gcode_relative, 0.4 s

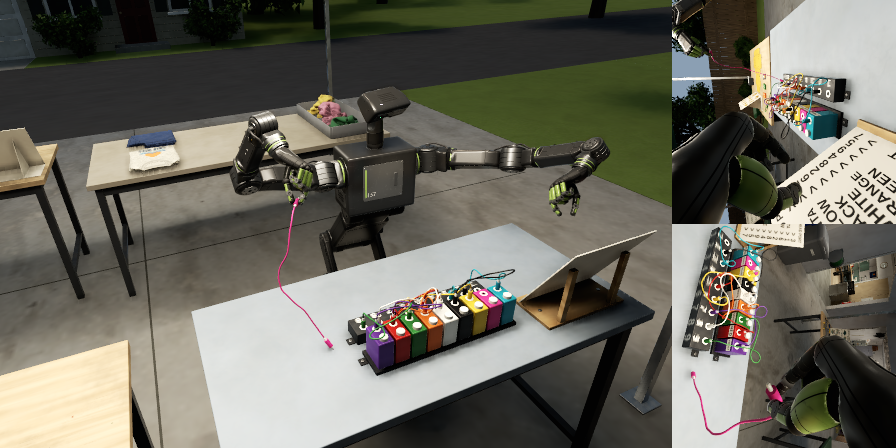R 461 -419 410, 48 -27 -83, 48 88 -1, 1, tips 16 35 124, 16 56 126, 7 45 63, -10 43 56, -22 42 51. L 602 376 274, 66 -29 -70, 40 92 0, 13, tips 15 -27 124, 16 -66 126, 7 -44 74, -10 -40 66, -21 -39 59. Base. Camera 1524 -659 935, -83 27 -49, 33 94 -4

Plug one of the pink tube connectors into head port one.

T1 G91 G1 X-45.6 Y48.0 Z61.2 A0.3 B0.0 C6.7 S0.0
T1 M100 (thumb) -1.0 -5.7 1.0
T1 M100 (index) -0.2 4.7 2.0
T2 G91 G1 X0.0 Y0.0 Z0.0 A0.0 B0.0 C0.0 S13.1
